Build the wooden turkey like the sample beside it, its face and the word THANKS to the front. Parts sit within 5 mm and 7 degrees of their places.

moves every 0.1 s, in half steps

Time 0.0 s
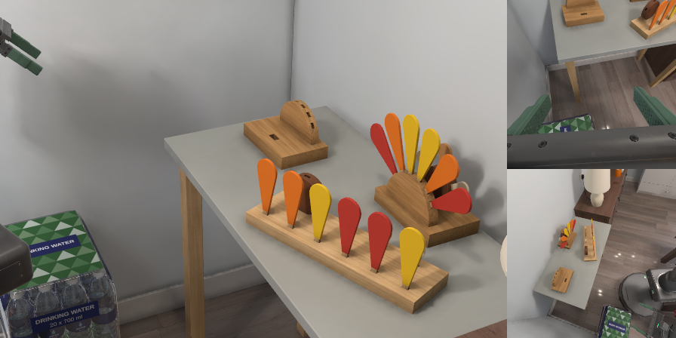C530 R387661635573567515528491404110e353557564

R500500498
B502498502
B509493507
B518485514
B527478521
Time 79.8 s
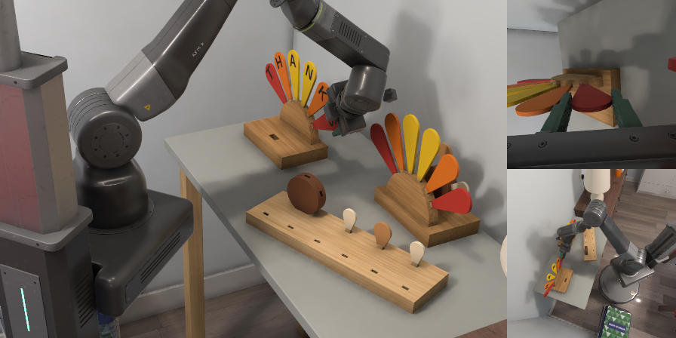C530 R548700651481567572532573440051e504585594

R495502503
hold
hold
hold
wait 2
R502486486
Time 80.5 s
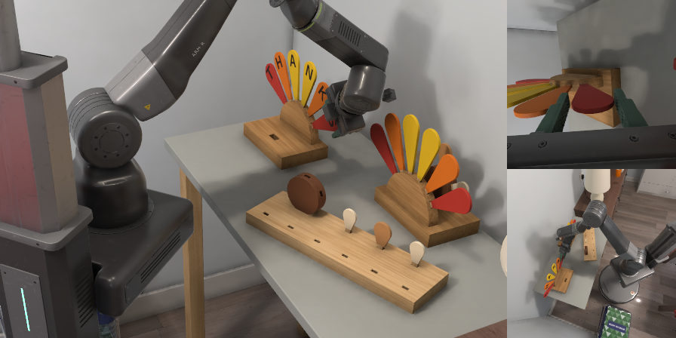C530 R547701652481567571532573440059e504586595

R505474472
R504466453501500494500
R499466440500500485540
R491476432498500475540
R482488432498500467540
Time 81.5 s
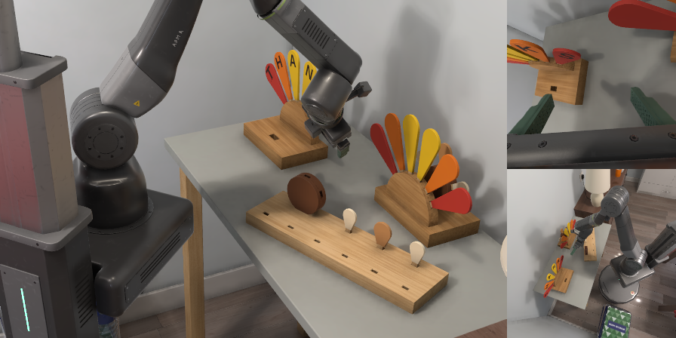C530 R542695622513571569560550437102e489570577

R475504436491500463500
R475504438490500465500
R475504438490500466500
R475506442489500468500
R475510446489500470500
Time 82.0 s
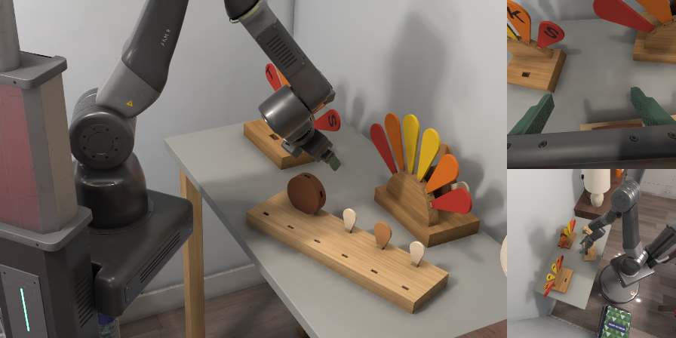C530 R536696605536569563571524434102e484566568

R474512450488500474500
R475512452489500477500
R477514461490500481500
R481514470491500485500
R485510480494500490500
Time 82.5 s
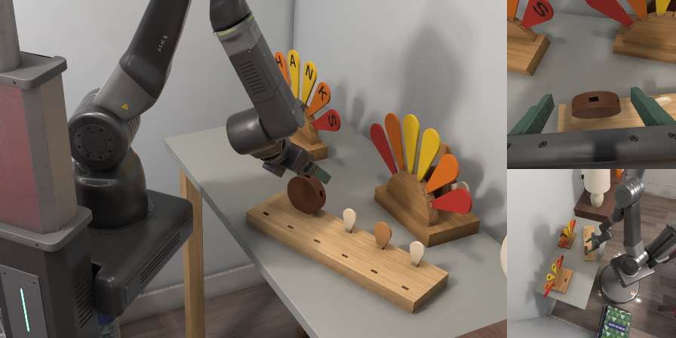C530 R530700593549566556573503432102e486567559

R489506487498500493500
R493504494
hold
hold
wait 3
R500500502
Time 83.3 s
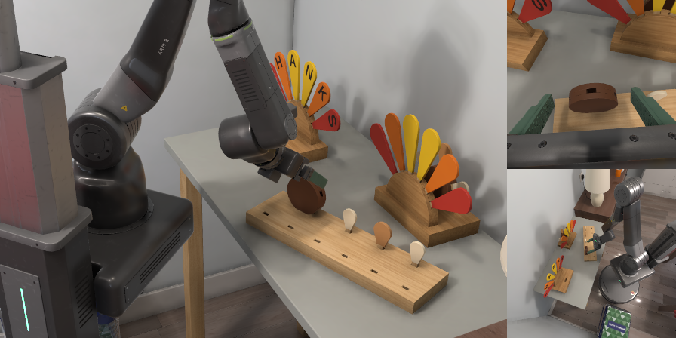C530 R529701592551565556573500432102e488568557

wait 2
R498500501
hold
R500502502
R503510505
R506524510498498500500
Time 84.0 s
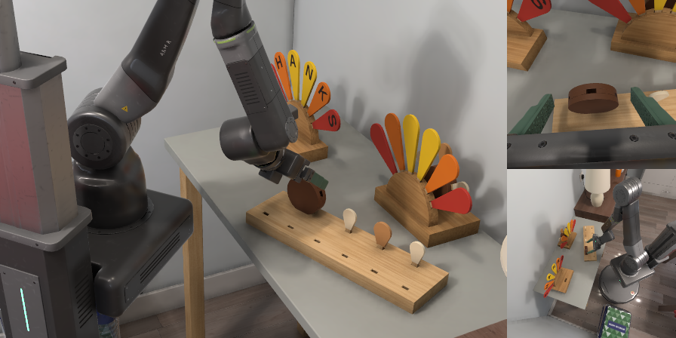C530 R529702592551565556573500432102e490569557

R510542517
R513558520
R514558518
R511548513
R504532509
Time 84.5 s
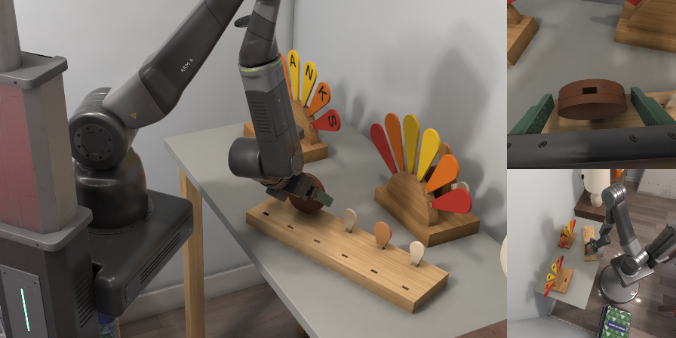C530 R533716596551566556574500433102e507582556

R502520507
hold
hold
R498500500
R498500500500500500460
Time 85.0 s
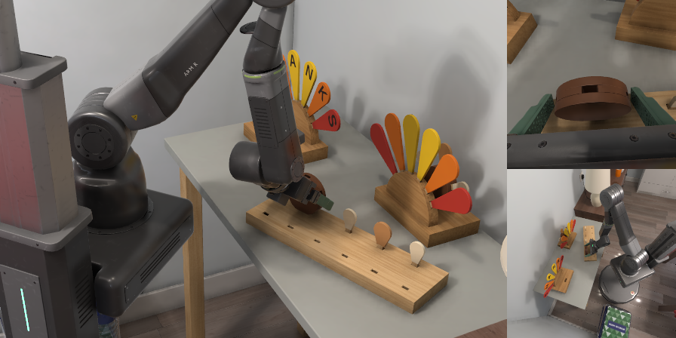C530 R533718597551566556574500433102e510585556

R498500500500500500460
R498498500500500500460
R498498501500500500460
R500498502500500500490
R500500502500500500490
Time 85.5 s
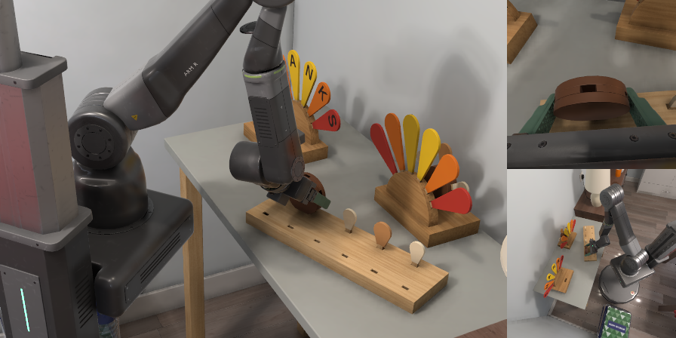C530 R533718597551566556574500433085e510585556

R498500500500500500490
R498498500
hold
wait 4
R498480501
R498460501
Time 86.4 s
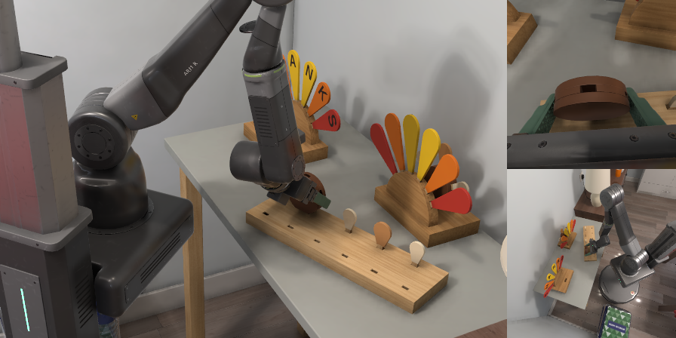C530 R533716597551566556574500433085e509584557

R497446505
R496442516497502503500
R491450543493504511500
R486464573490506514500
R482480595490508516500
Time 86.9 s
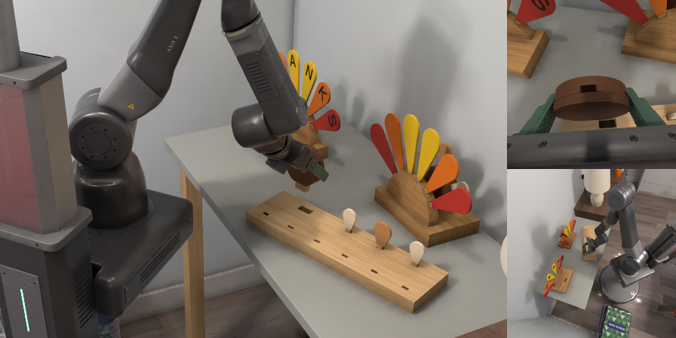C530 R532704605548571552572502431085e489569569

R480488602490510516500
R478494602491510512500
R478498595492510508500
R478502595493512504500
R478502602496514501500e470508579
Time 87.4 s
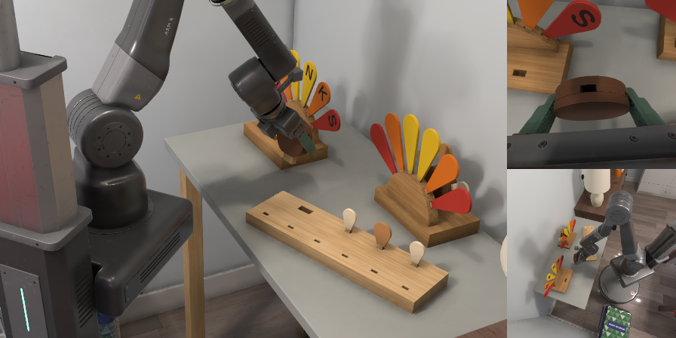C530 R527703632545580541565502424085e477566590

R478504594499514498500e467512580
R482504580501512494500
R484502572502512492500
R483506576504512491500
R479510592508514485500
